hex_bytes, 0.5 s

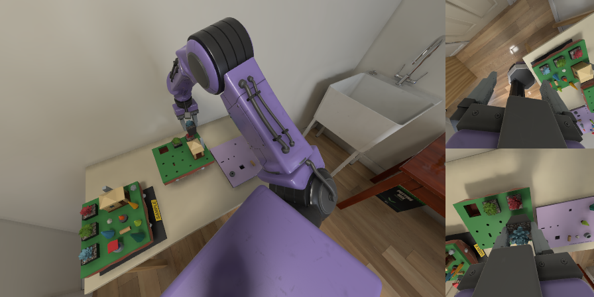R -155 497 512, 1 100 0, 88 -1 47, 45. L -523 377 -106, 0 100 0, 26 0 97, 94. Base. Head -45 53. Camera 718, 0 80 60, 100 0 0

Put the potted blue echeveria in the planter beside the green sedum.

91929A92080B8077C3891800800800800800800000800800800800800
